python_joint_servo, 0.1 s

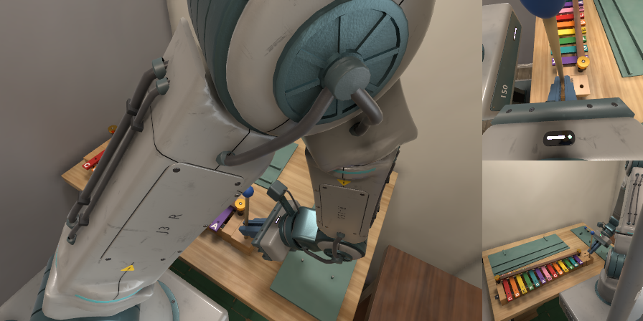R joints 48 29 7 134 37 58 -163, 323 -72 909, 0 74 -67, 100 0 0, 7. Torso joints 517. Camera 67 -213 1436, 58 36 -73, 53 -85 1
arm.servo_j([0.838, 0.500, 0.117, 2.346, 0.648, 1.016, -2.843])
arm.gripper.move(0.007)
torso.move(0.517)

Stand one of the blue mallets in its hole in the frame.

arm.servo_j([0.839, 0.517, 0.119, 2.346, 0.652, 1.000, -2.852])
arm.gripper.move(0.000)
